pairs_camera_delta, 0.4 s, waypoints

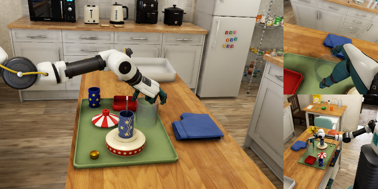R 25 21 983, -5 65 76, 100 6 1, 96, tips 15 -10 124, 23 104 125, 6 104 125, -9 41 59, -22 40 53. Base. Camera 535, 6 -91 -41

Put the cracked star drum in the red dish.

position x=-15 y=-50 z=-68 rotation rx=+0.4 ry=+0.5 rz=+0.1 grip=-27 thumb thumb_x=+0 thumb_y=+14 thumb_z=+0 index index_x=+0 index_y=-17 index_z=+1 middle middle_x=+0 middle_y=-16 middle_z=+0 ring ring_x=+0 ring_y=+0 ring_z=+7 little little_x=+1 little_y=-1 little_z=+6 | base forward=+0 left=+0 turn_left=+0.0
